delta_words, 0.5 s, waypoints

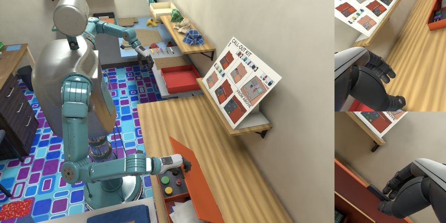R 60 758 487, 44 89 12, 86 -45 23, 16, tips 15 31 125, 21 62 126, 4 62 125. L -143 694 1219, 6 99 -12, -89 11 45, 39, tips 15 -20 124, 21 -74 125, 4 -74 126. Base. Camera 1012, 0 66 75, 100 0 0

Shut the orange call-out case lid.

R left 37 down 39 near 11 tipaway 1 tipright 5 open 1t500500500i500500500m500501500 L down 1 tipaway 0 close 1t500500500i500500500m500500500 B500500500
